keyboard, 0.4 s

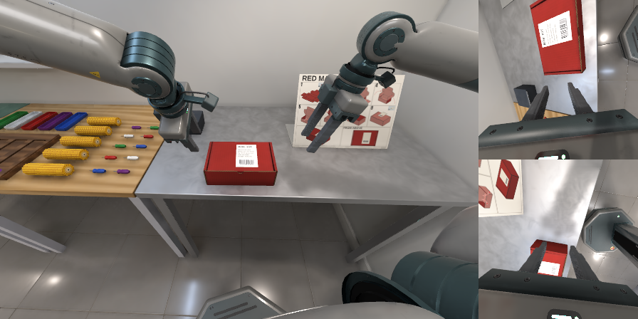R 210 304 394, -20 97 9, -2 9 -100, 60. L -134 304 399, 1 88 47, -2 47 -88, 50. Base. Camera 484, 0 70 72, 100 0 0

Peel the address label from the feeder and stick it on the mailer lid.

esc
